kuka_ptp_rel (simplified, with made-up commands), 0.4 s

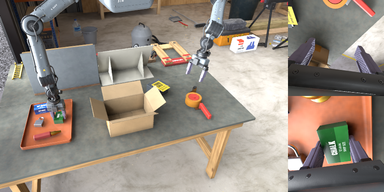R joints 20 66 -97 71 -13 -4 112, 162 -544 24, 0 0 -100, 30 95 0, 57. L joints 59 60 -88 105 -57 -11 51, 414 260 268, 6 -25 -97, 97 23 0, 94. Torso joints 682. Base. Camera 1311 -503 999, -71 34 -62, 42 91 1

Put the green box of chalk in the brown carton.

R: PTP_REL {A1 0.25, A2 1.53, A3 0.29, A4 2.05, A5 -0.46, A6 -0.57, A7 -0.11}
R: GRIP(49.6)
L: PTP_REL {A1 -0.01, A2 -0.06, A3 0.00, A4 -0.01, A5 0.02, A6 -0.02, A7 0.03}
